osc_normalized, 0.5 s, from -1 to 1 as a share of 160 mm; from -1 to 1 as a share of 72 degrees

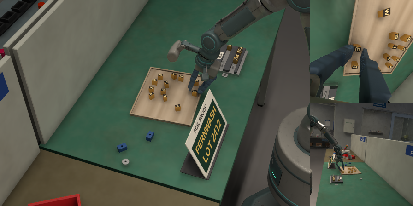R 462 -224 37, 27 -8 -96, 92 -28 28, 22. Base. Camera 547 1064 1225, 3 -71 -70, -100 -2 -3

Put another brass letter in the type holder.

[-0.016, 0.008, -0.041, 0.000, 0.000, 0.000, 0.52, 0.000, 0.000, 0.000]
